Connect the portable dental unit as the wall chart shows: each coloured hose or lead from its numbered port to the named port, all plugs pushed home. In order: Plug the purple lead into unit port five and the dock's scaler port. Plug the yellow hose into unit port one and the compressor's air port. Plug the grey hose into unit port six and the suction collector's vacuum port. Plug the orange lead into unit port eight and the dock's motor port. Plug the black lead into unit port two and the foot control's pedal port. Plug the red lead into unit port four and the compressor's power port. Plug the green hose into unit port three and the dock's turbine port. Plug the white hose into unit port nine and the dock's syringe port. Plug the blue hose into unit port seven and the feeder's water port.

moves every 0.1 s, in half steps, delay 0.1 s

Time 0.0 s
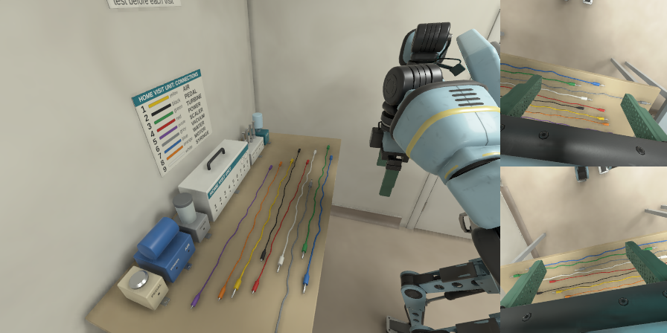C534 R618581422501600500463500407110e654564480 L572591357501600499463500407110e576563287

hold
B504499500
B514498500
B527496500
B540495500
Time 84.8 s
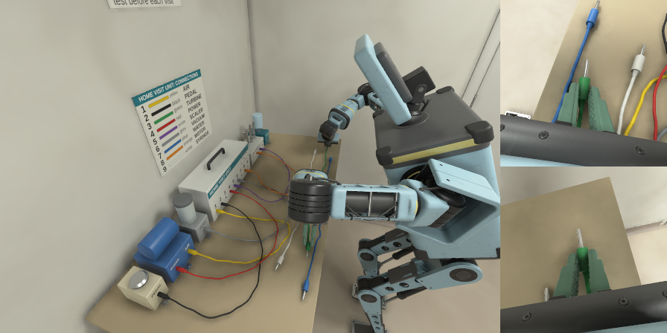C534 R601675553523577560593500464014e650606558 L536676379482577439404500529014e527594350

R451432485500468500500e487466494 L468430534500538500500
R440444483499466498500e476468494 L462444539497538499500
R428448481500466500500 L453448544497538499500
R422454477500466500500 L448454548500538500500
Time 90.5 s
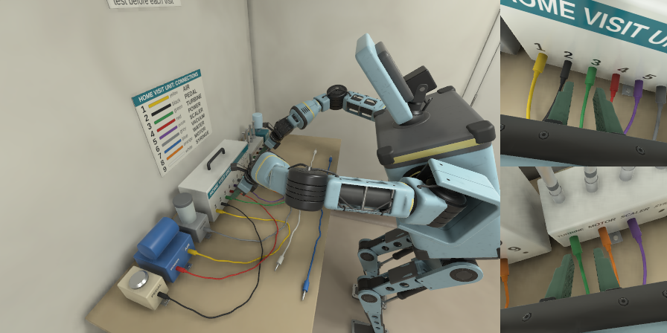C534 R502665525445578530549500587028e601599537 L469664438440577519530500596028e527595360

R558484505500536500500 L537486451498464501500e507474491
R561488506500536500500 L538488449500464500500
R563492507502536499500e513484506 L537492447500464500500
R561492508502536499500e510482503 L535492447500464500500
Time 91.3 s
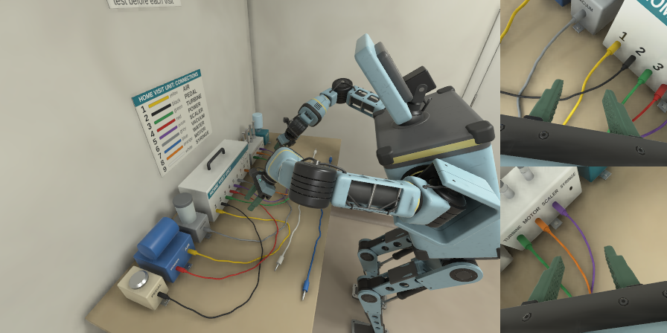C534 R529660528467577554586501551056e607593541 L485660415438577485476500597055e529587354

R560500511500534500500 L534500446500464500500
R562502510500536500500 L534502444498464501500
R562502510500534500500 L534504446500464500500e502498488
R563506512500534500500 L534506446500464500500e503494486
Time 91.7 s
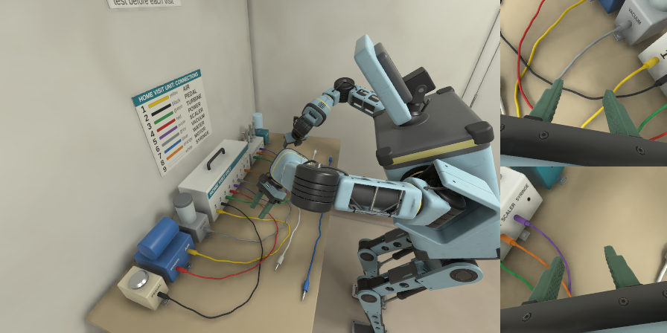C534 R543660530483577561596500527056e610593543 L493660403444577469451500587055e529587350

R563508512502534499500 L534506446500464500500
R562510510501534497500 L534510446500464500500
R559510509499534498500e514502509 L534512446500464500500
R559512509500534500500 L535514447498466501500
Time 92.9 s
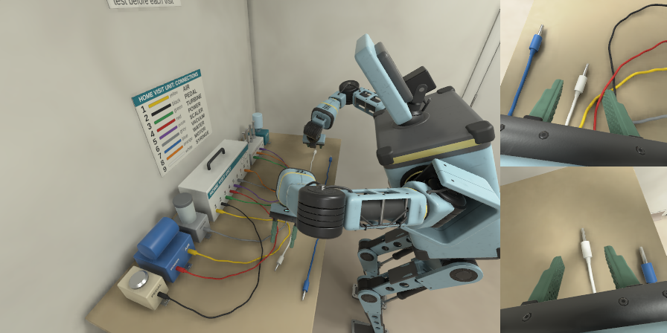C534 R577668535524576560593501463056e620599550 L513668373476577440407500537055e530592338

hold
hold
hold
R499498498
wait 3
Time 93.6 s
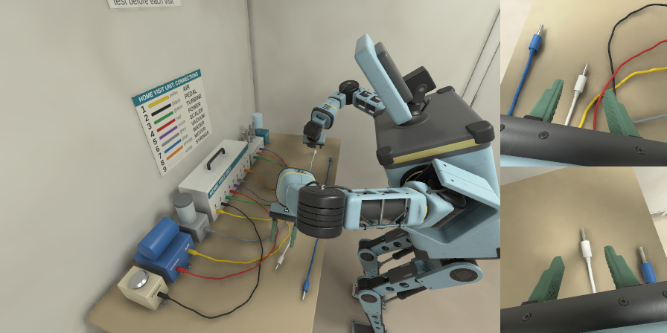C534 R577667535524576560593500463056e620599550 L513668374476577440407500537055e530592338

R509520518500500500468 L496520484500514500468
R517538532e522512513 L492538469499528498500
R515544528 L493544472499520498500e503516475
R507540517 L494542485e498514494
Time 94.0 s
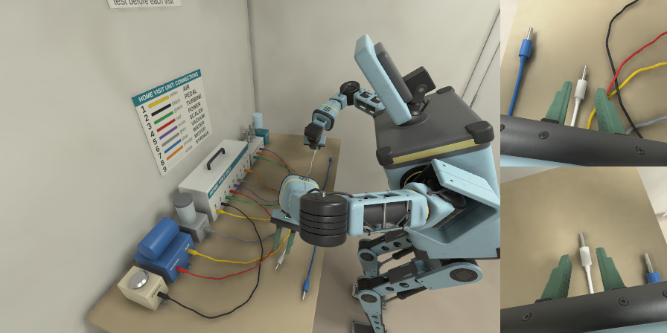C534 R580673540524576560593500463028e622601551 L512674369469577444412500548026e530594334

R504538509 L495538493500502500500e495516504
R501532504 L497530497e495516504
R501520502 L499520498e497508503
R502514499 L502514499
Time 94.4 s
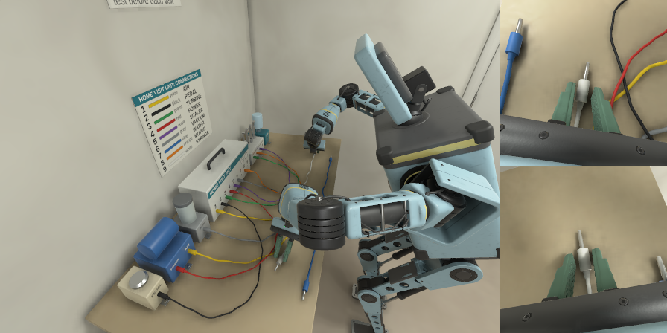C534 R580680541524576560593500463024e622604552 L511681368468577444413500550023e530598334

R500506500 L501506502
hold
hold
R498502501497500499476 L500502500500500500476
hold
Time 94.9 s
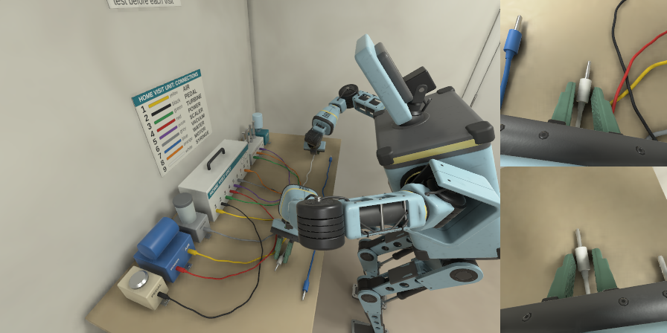C534 R580682541524576560593500463024e622605552 L511682368468576444413500550023e529598335

R500502500500500500500
R502502499
hold
hold
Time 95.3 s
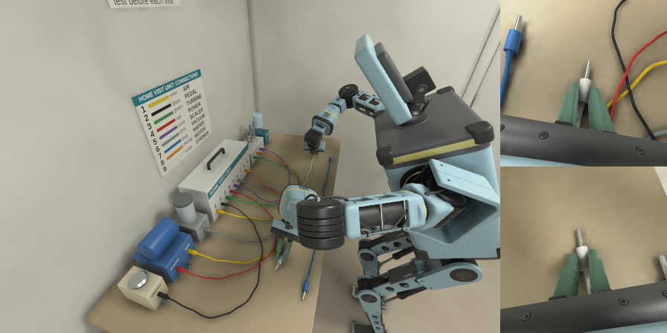C534 R580682541524577560593500463014e622605552 L511682368468576444413500550014e529598335

R499470498 L501472508
R495440498500496500500 L500440517503502501500
R485430500500482500500 L499428530505510502500
R477434503500470500500 L497436542508518503500
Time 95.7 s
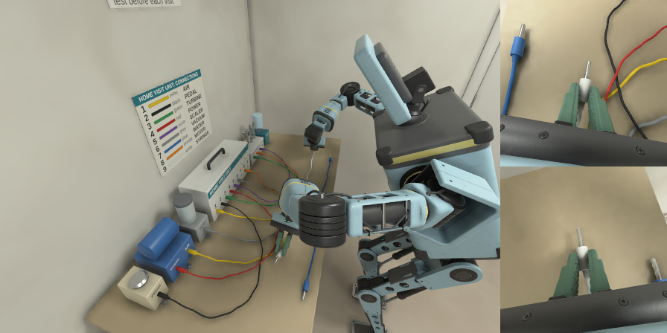C534 R579673541521577560594500466014e624602552 L511674371466577446414499551014e530595334

R470438505500464500500 L493440559510524503500
R464442508500462500500e519466499 L491444575512526502500e504462522
R459446510502462499500 L490448590512528504500e501464536
R453452512502464499500 L488454599515530505500e500472543
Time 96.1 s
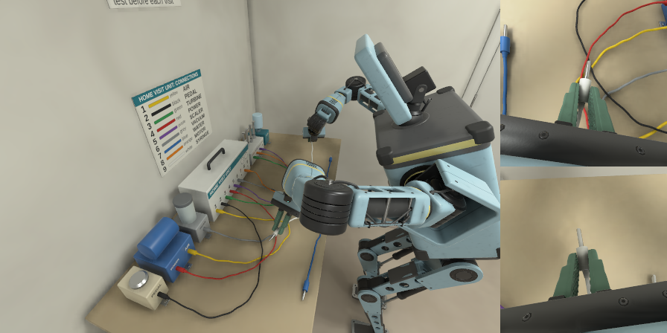C534 R573661542507577564599500489014e628595552 L510662382457579457423494564014e532588336

R451462513500466500500 L488464606515532505500
R449468514501468502500 L487468608515532505500
R449474514501470502500 L488476610515530505500
R450480515500472500500 L488482612515530505500e496494551
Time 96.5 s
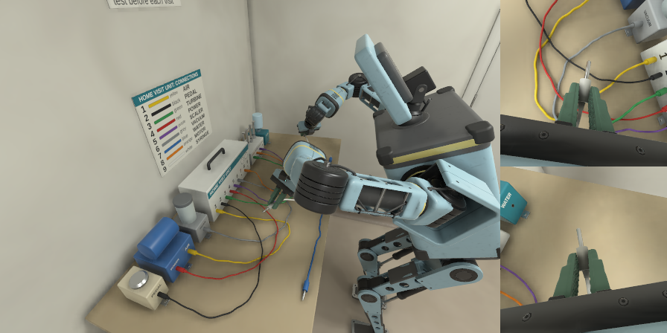C534 R563652545490577564599500516014e631591552 L507653405446581477441483579014e531583346

R450486515500472500500 L489486614515532505500e498496555
R449490514500472500500 L489490614515532505500e496504551
R449494514500470500500 L489494614515532505500e496510551
R449498514500470500500 L487498615515532505500e496516551
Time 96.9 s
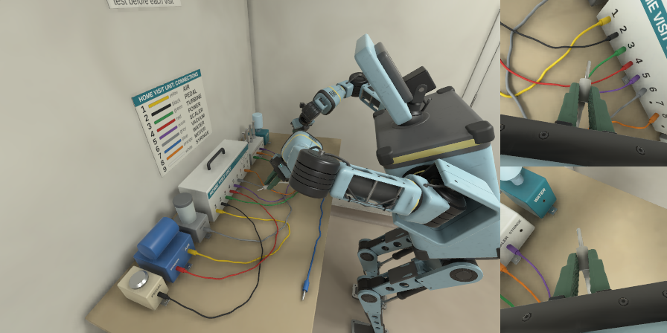C534 R550648548475577559592500539014e631591552 L504650434440580502464471589014e530583358

R450502515501472502500 L489502614515532505500e496522551
R449504514501472502500 L491506613515532505500e498522550
R451510513500472500500 L491512613515530505500
R451516513500472500500 L491516613517530504500
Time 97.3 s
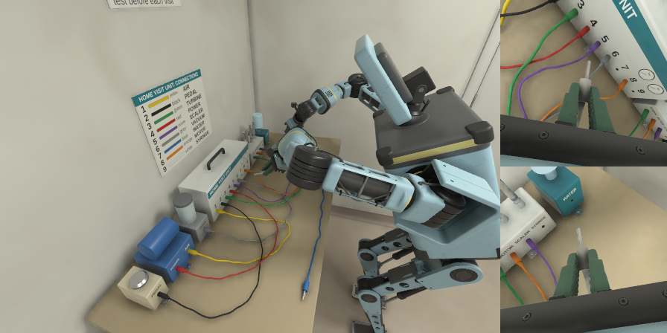C534 R540649551464576553583500556014e630592552 L502650456440577522484462591014e530587370

R454524514500470500500 L490524611515532505500
R453530512500468500500 L491530609515532505500
R455540511498466501500 L493540602515532505500e505550552
R458548508498464501500 L493550591515530505500e508550546
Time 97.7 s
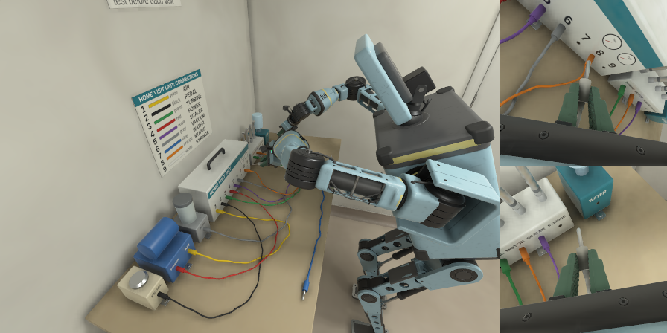C534 R528655554452577542565500576014e628595552 L500656483446571546509451587014e530596383

R465556505500462500500 L492556576515528505500
R471560503500464500500e490522502 L491560559512524504500
R475560503500472500500 L489560539508518503500
R482554503500482500500 L490556523505510502500
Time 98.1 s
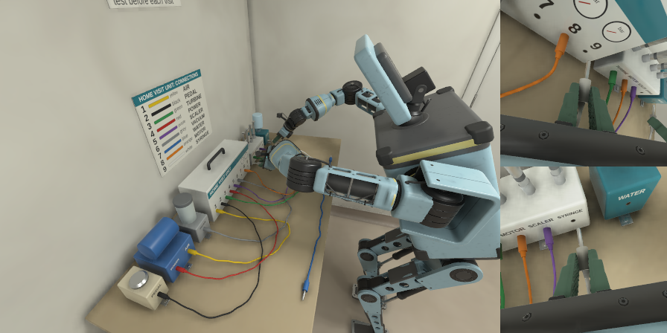C534 R520667556442577528543500590014e626601553 L499667499455564562527444578014e532608392

R492534501500492500500 L493536509503504501500
R497510499 L496512501
hold
hold
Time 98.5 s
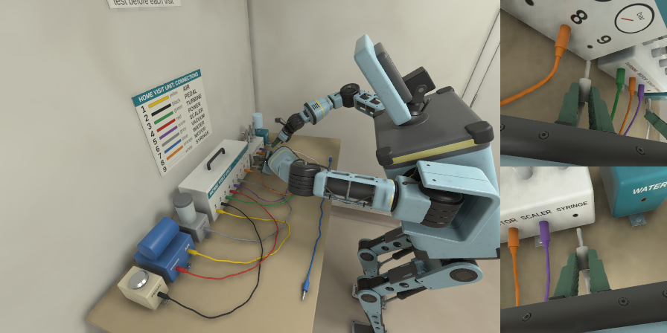C534 R518673556441577524537500593014e623604552 L497673501456563565530443576014e533614394

hold
hold
L499502498
hold
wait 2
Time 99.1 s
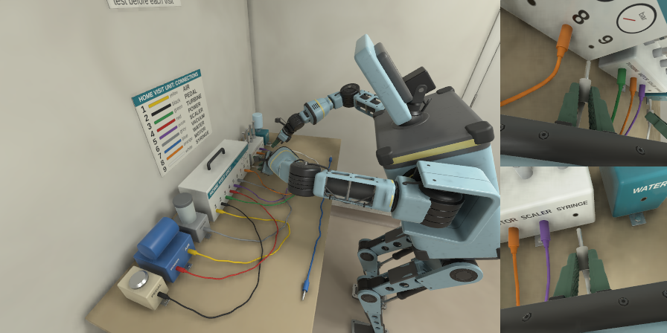C534 R518673556441577524537500593014e623604552 L497674501456563564530443576014e533614394

R491500504 L488500503500502500500
R481498507 L481500505501504502500
R480500508 L481500507
R484500508 L483500507
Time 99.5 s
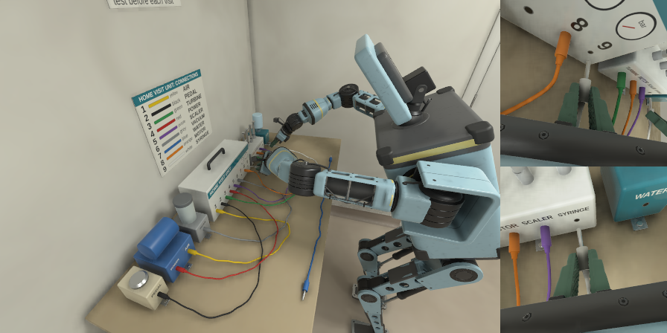C534 R516673557441577524537500593014e622604551 L494674502457562565532443576014e533615395

R486500508 L484498508
R483500507 L483500507
R480500508 L480500508
R476500510 L476500510
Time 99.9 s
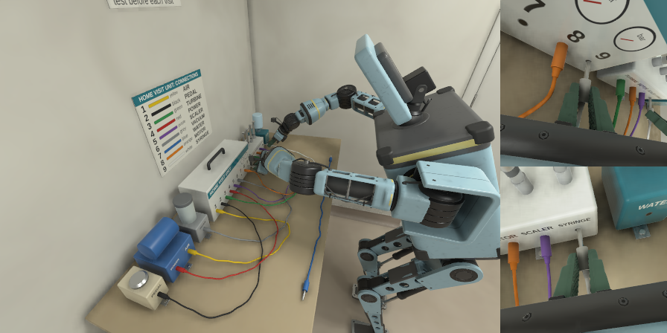C534 R513673558441577524537500593014e618605550 L491674503457562565532443576014e534615397

R471498514 L475502512
R475500512 L473502513500500500500
R469500514 L472502515
R468500517500500500500 L469502514
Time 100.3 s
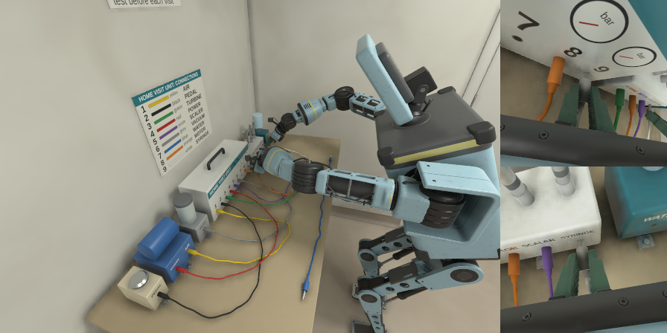C534 R509673560441577524537500593014e614606548 L487674505457563565531443576014e536617401

R468500517 L469502514
R472500516
hold
hold
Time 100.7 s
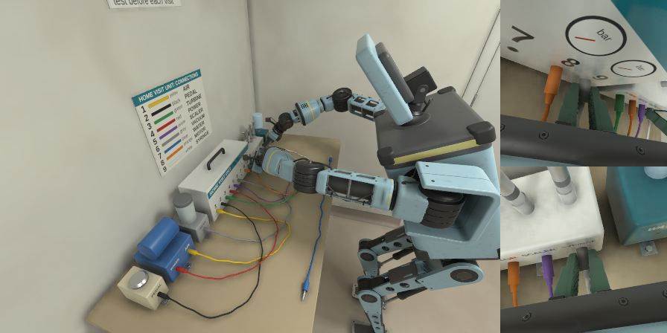C534 R506673561442578523537500593014e611607546 L485674506457563565531443576014e538619403

R495498504501500502500 L491502504501500502500
R500498500500500500514 L498502501500500500510
hold
R502500499 L501502502
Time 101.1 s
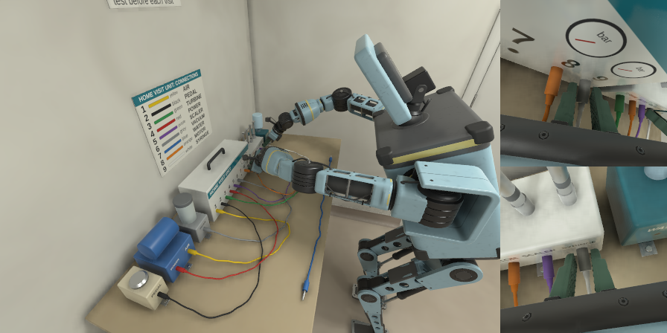C534 R506673561442578523537500593027e612607547 L484674506457563565531443576024e537618402

Le501492504
R504496499 L503494497
R516480492e518480508 L510480477498498501500
R535462484500504500500e536466516 L520466453498494501500
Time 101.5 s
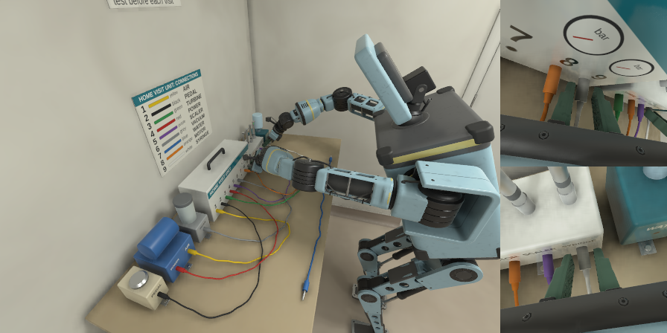C534 R507672560442578523537500593028e612606547 L485673505457563565531443576024e537617402

R551456476500518500500e539464517 L528460431495486498500
R558464473500530500500e536468514 L534466413490476496500
R562474471500536500500 L534474401488468496500
R561478469500536500528 L533480399487468494532
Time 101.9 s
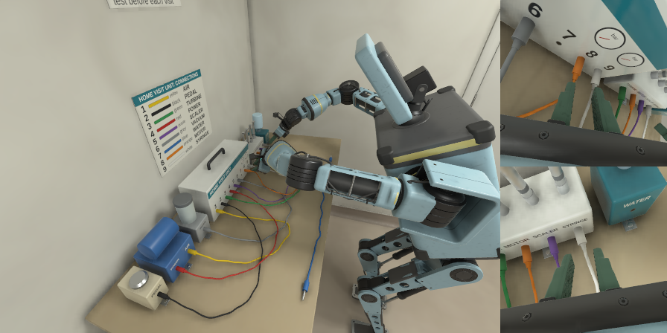C534 R518663555446578532551500586028e620599550 L492665489450567555520447582024e531604389

R565488468500536500500 L535490394486468493500
R563488469500536500500e513482501 L533486392487468494500
R563494469500534500500e506482498 L532490391487468494500
R560494468500534500500 L531494389485466495500
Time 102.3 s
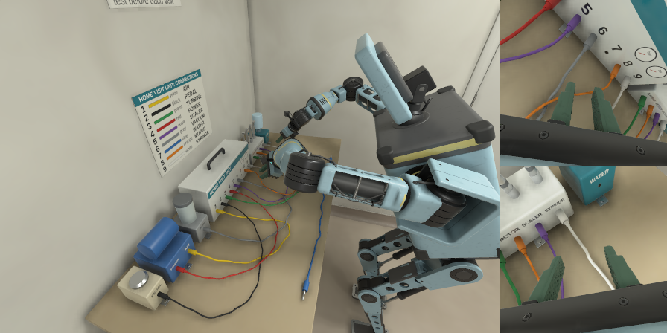C534 R532661548456577546572500569056e625596551 L500662466443574536497454589024e529595376

R558496468499532498500 L530496391485466495500
R558498468499532498500 L530498391485468495500e502472456
R558500468500532500500 L529498388487468494500e504474455
R556500467502530499500 L528498386486468493500e505476453
